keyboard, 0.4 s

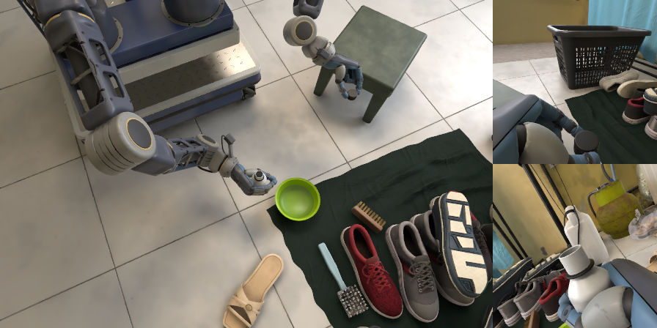R 74 858 322, 98 17 9, 10 -3 -99, 0, tips 13 36 100, 18 42 102, 5 35 100, -9 38 99. L 286 749 540, 26 64 -72, -94 0 -34, 12, tips 12 -22 104, 12 -55 105, 6 -38 53, -8 -36 47. Camera 1015, 0 92 40, 100 0 0

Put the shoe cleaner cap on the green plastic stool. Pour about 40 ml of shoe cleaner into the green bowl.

R> d40 f18 s25 q4 L> d57 r3 w101 q11 x12
